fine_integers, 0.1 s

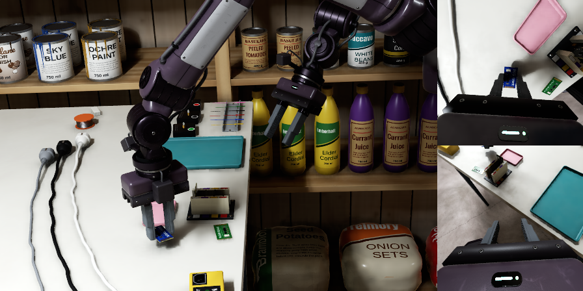R 412 188 81, 12 63 -77, 98 -19 0, 48. L 411 561 34, 0 0 -100, -35 -94 0, 27. Camera -422 1309 704, 61 -68 -42, -76 -65 -6
41198,18798,8119,-20120,-16545,-7297,4811,41059,56069,3435,-30891,5572,-36,2691

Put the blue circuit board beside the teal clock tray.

41201,18769,8102,-20124,-16545,-7298,4811,41381,54384,6385,-31312,2486,-22,0
